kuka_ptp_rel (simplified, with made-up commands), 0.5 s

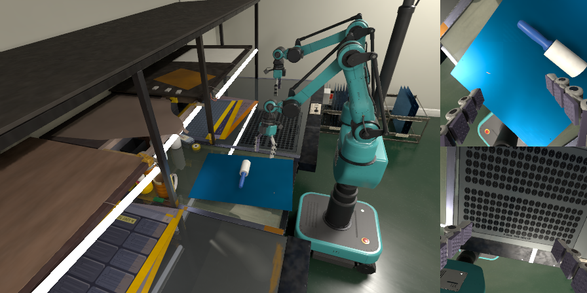R joints 8 14 113 0 90 -8, 515 -245 310, 0 1 -100, 0 -100 -1, 116. L joints 3 21 139 -18 86 55, 487 283 192, 6 30 -95, 85 -52 -12, 96. Torso joints 186. Camera 267 1329 1013, 34 -74 -58, -93 -35 -9

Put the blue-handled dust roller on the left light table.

R: PTP_REL {A1 11.86, A2 0.62, A3 -0.08, A4 0.01, A5 -0.02, A6 -11.87}
L: PTP_REL {A1 -7.31, A2 13.45, A3 -1.53, A4 -5.59, A5 6.03, A6 25.35}
L: GRIP(87.9)
